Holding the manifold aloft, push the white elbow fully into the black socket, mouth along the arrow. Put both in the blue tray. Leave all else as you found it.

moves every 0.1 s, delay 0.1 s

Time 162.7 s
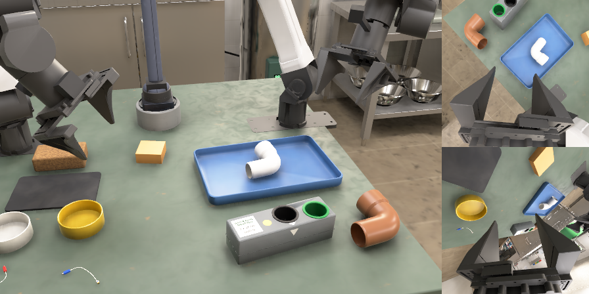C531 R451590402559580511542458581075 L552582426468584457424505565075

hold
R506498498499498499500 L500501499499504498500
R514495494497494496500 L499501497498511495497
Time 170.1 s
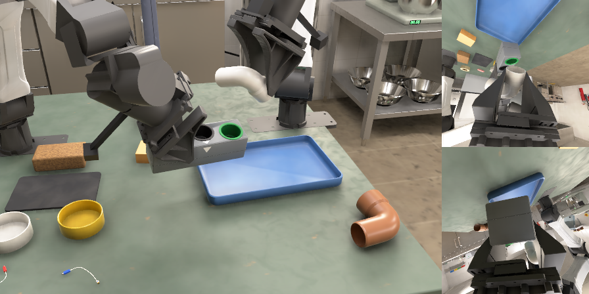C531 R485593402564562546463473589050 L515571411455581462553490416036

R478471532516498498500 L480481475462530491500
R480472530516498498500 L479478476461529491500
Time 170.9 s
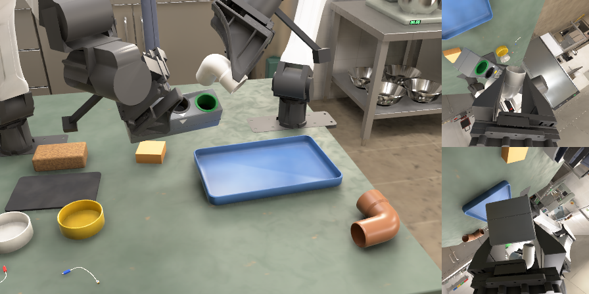C531 R475585414560553560462453580050 L503562404439557445502432427036

L479507483488505498500
L484511486494501500500
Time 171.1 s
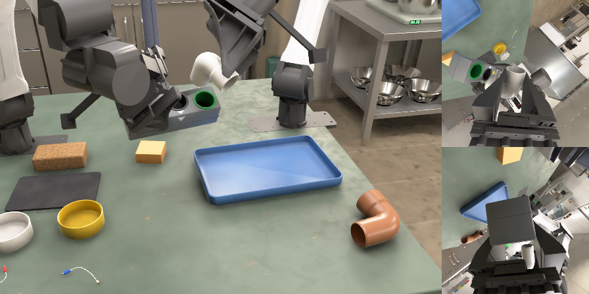C531 R475584415560552561462452579050 L499561402436553444496426433036

L490507489
hold
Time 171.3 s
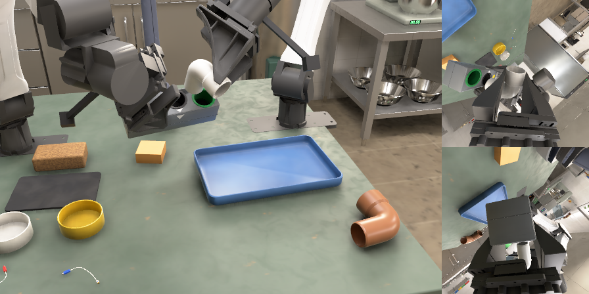C531 R474584415560551561462451578050 L497564401436553445495425434036

hold
hold
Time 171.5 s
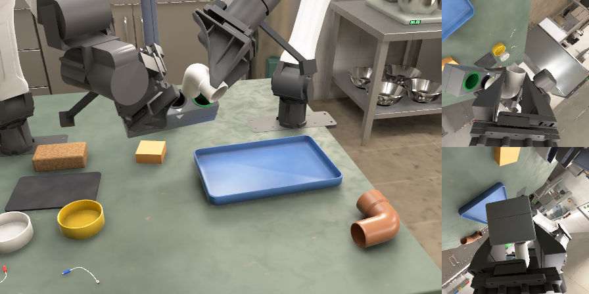C531 R474584415560551561462451578050 L496564400436552444495424435036

L495501498498498503500
L492500500497497505500
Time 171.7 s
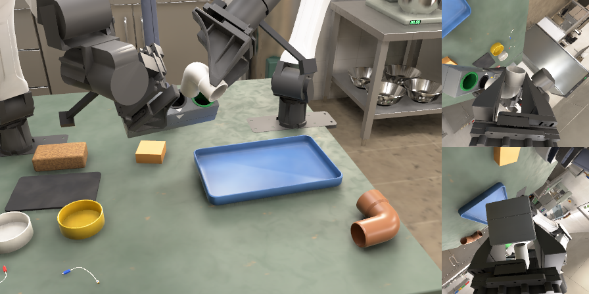C531 R474584415560551561462451578050 L496563400436551443496423436036

L489502502497496506500
L488501502497496507500
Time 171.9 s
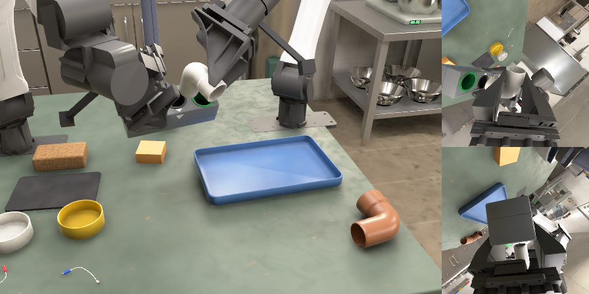C531 R474584415560551561462451578050 L495563400436551443496423436036

L487499501496495508500
L488499500496495508500
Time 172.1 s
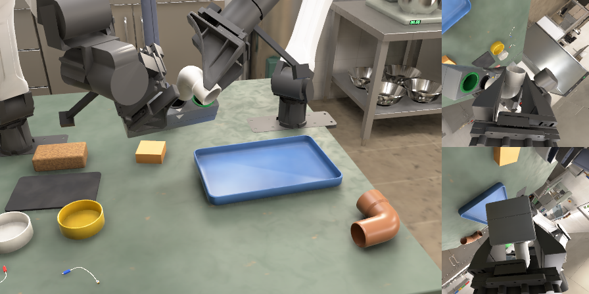C531 R474584415560551561462451578050 L493565401435549442498423436036

L490500500497495507500
L494501500
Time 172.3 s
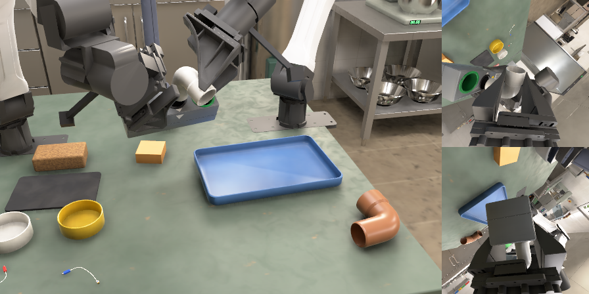C531 R474584415560551561462451578050 L491566401434547441501422437036

L497501500
L499502501
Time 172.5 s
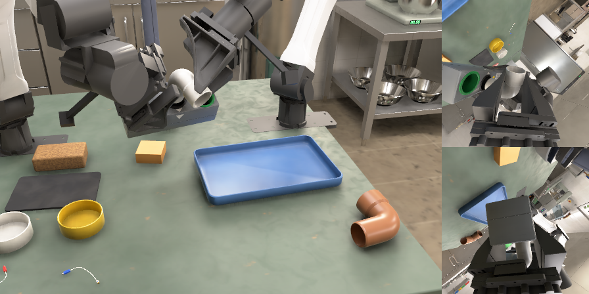C531 R474584415560551561462451578050 L489567402434546440503423437036

R502484504502501493500 L500508503499498501500
R503482503502501492500 L500512506502500499500
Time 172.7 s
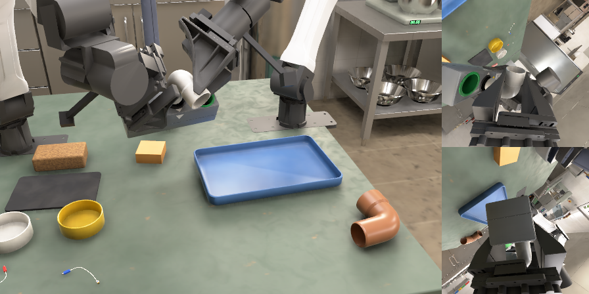C531 R474584415560551561462451578050 L489567402434545440504422437036

R503480501 L503513508504502496500
R503479500501501491500 L507515510507504493500
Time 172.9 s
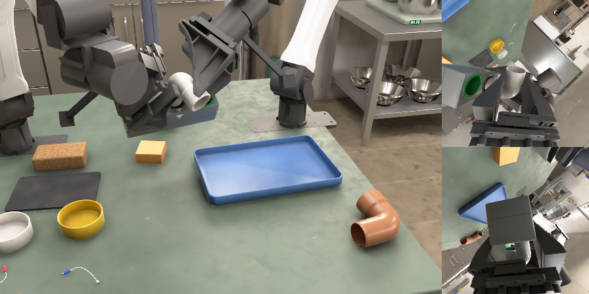C531 R474584415560551561462451578050 L489568402434545440504422437036

R502479499501502492500 L510522512510505489500
R501480499501502493500 L512530514513505486500
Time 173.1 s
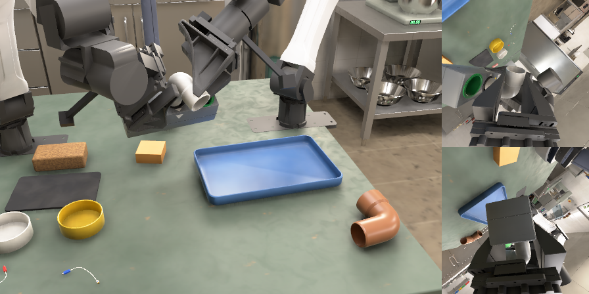C531 R474584415560551561462451578050 L489568402434546440504422437036

R500481499 L512532515514505484500
R499483499500502495500 L512532514514505483500
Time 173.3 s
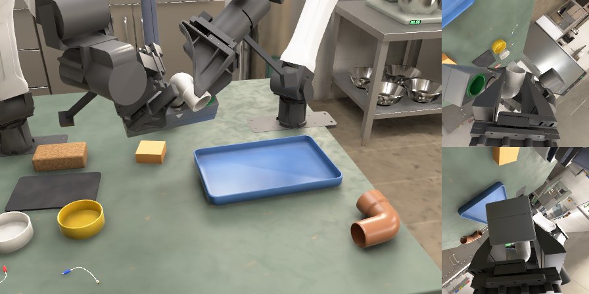C531 R474583415561550561462451578050 L489569403434549443500424435036

R498483498500502495500 L514533515514505483500
L515534517514505482500
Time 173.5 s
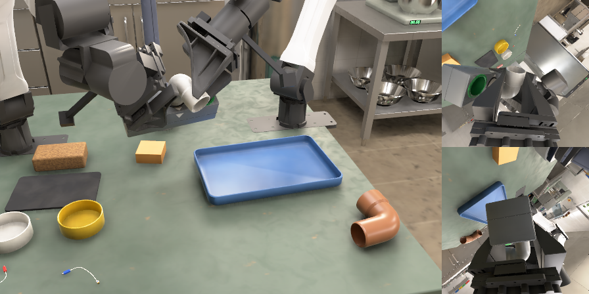C531 R474583415561550561462451578050 L489570403434551445497425434036

L515535518514505482500
R499482498 L514536518514504483500
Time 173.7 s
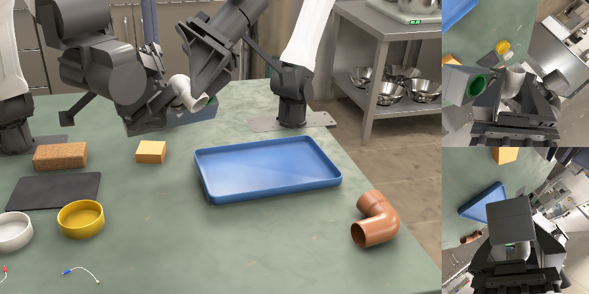C531 R474583415561550561462451578050 L489570403435553446494426433036

R502480498500502492500 L512537519513504485500
R505477499500501490500 L509538519511503488500
